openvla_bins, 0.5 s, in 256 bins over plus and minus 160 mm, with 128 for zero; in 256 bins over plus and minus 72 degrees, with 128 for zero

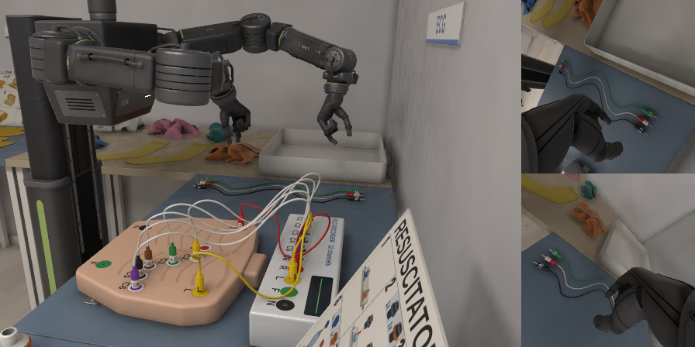R -71 -90 1137, 7 98 17, 44 -18 88, 19, tips 12 17 104, 13 62 105, 6 37 62, -8 34 55, -18 32 50. L 219 -99 1170, 44 89 -11, 75 -44 -50, 20, tips 13 -17 104, 13 -62 105, 5 -36 62, -8 -34 55, -18 -33 50. Base. Camera 431, 0 -95 -30

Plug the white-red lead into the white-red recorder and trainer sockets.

114 125 156 137 119 144 61 128 128 128 128 128 128 128 128 128 128 128 128 128 128 128 137 136 130 150 154 124 61 128 128 128 128 128 128 128 128 128 128 128 128 128 128 128 128 128 128
